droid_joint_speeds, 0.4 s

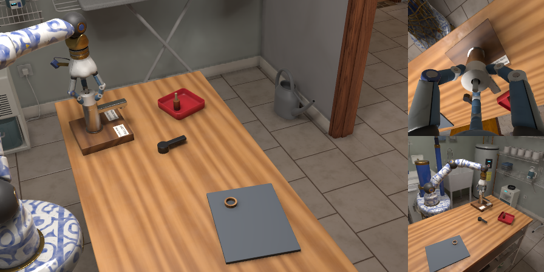R joints 81 -48 113 72 43 87 -1, 289 478 1001, -1 -1 -100, 78 63 -1, 41, tips 0 -29 145, 25 14 146, -24 15 145. Torso joints 474. Base. Camera 401 -929 1847, 15 78 -60, 98 -21 -3

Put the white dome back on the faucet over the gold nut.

[0.00, -0.04, 0.02, 0.06, 0.03, -0.07, -0.02, 0.82, 0.000, 0.000, 0.000, 0.000, 0.000, 0.000, 0.000, 0.000, 0.000, -0.001, 0.000, 0.000, 0.000]
